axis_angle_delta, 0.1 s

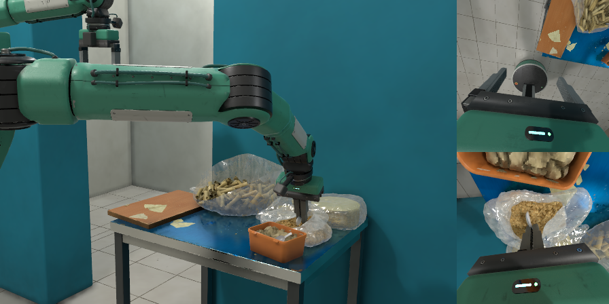R 728 -508 796, 33 5 -94, -12 99 1, 3. L 576 56 1147, 0 0 -100, 0 -100 0, 110. Camera -469 -1044 1237, 82 53 -20, 54 -84 2

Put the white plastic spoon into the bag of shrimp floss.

right position: 0.1 0.0 -0.3; rotation: 0.08 -1.00 0.00 2.5; gripper: 0.6
left position: -0.1 0.0 0.0; rotation: -0.53 -0.85 0.03 0.1
